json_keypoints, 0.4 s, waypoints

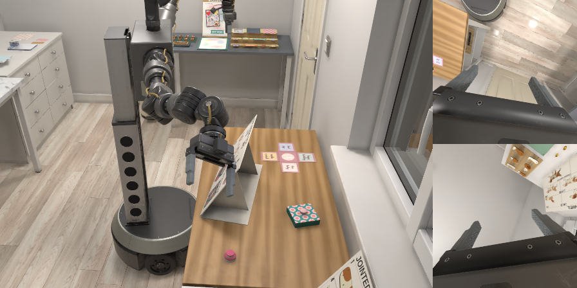R 215 -1059 1236, -11 -85 -51, 81 21 -54, 110. L 438 397 1164, 2 -5 -100, 2 100 -5, 110. Camera 149 -1856 1855, 8 84 -53, 100 -10 0
{"right": {"points": [228.3, -957.1, 1296.8, 161.7, -1073.4, 1270.9, 267.4, -1045.5, 1200.5]}, "left": {"points": [435.7, 402.9, 1283.7, 439.8, 462.1, 1160.8, 437.2, 332.3, 1166.9]}}

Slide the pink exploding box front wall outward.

{"right": {"points": [228.1, -957.1, 1296.8, 161.6, -1073.4, 1271.0, 267.2, -1045.5, 1200.5]}, "left": {"points": [394.2, 423.7, 1323.7, 433.9, 438.1, 1193.9, 406.6, 318.7, 1237.5]}}
